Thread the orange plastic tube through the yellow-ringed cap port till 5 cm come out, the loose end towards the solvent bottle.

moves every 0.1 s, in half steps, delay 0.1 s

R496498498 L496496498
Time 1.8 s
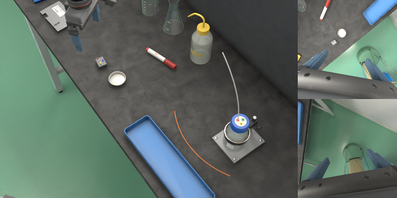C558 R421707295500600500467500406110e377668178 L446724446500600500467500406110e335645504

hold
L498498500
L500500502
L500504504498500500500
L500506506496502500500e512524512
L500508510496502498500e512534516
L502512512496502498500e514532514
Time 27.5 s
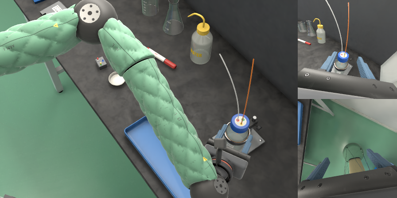C558 R421707295500600500467500406110e377667179 L550742374544531585589500454060e455686426

done
